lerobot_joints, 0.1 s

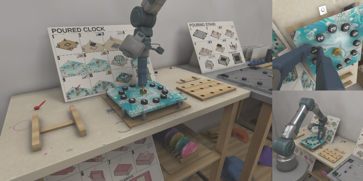R joints 6 52 84 13 52 -46, 632 -20 38, -12 19 -98, -51 83 22, 20. Torso joints 212. Base. Camera 253 497 280, 57 -72 -39, -79 -62 -2
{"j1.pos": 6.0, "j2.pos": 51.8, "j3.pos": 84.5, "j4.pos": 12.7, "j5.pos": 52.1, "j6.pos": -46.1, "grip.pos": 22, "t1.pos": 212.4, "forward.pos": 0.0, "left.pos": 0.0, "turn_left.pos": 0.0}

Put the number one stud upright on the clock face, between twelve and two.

{"j1.pos": 6.0, "j2.pos": 51.9, "j3.pos": 84.5, "j4.pos": 12.7, "j5.pos": 52.0, "j6.pos": -46.1, "grip.pos": 39, "t1.pos": 212.3, "forward.pos": 0.0, "left.pos": -0.2, "turn_left.pos": 0.0}
